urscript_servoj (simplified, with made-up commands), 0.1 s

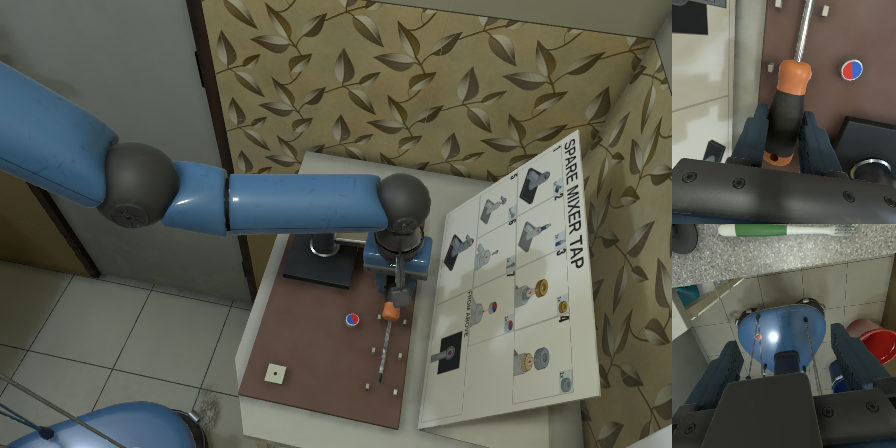R joints -20 9 105 0 -113 20, 455 -81 141, 0 0 -100, 0 -100 0, 94. L joints 14 34 52 -2 -81 73, 633 362 69, 9 6 -99, -99 6 -8, 33. Torso joints 803. Base. Camera 583 -70 786, -7 60 -80, 99 16 3
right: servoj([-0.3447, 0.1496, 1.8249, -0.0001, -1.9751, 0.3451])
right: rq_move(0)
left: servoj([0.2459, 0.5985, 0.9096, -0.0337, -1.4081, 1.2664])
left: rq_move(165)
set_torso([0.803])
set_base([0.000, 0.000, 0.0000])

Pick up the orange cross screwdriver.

left: servoj([0.2285, 0.5215, 1.1866, -0.1799, -1.5738, 1.2783])
left: rq_move(178)
